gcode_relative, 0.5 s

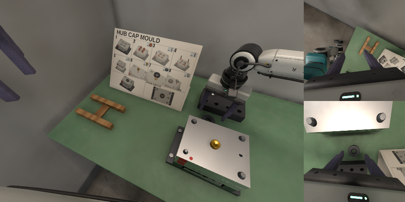R 488 -209 70, -1 0 -100, 48 87 -1, 84. L 330 329 329, 0 0 -100, 96 28 0, 77. Base. Head 7 50. Camera 146 9 527, 63 7 -77, 12 -99 0

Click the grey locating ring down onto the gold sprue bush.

T1 G91 G1 X-2.1 Y-1.2 Z-19.2 A0.0 B-0.4 C0.0 S83.6
